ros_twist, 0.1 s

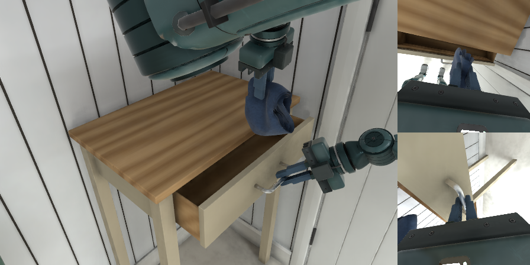R 443 -115 719, 67 49 -55, -60 -8 -80, 10. L 504 -86 936, 18 -22 -96, 12 -96 24, 13. Base. Camera 148 362 1192, 67 -52 -54, -63 -78 -3

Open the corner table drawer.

right_twist: {linear: {x: -0.180, y: -0.023, z: 0.000}, angular: {x: 0.00, y: 0.00, z: 0.00}}
right_gripper: {position: 0.000}
left_twist: {linear: {x: 0.000, y: 0.000, z: 0.000}, angular: {x: 0.00, y: 0.00, z: 0.00}}
left_gripper: {position: 0.007}
cmd_vel: {linear: {x: 0.000, y: 0.000}, angular: {z: 0.00}}
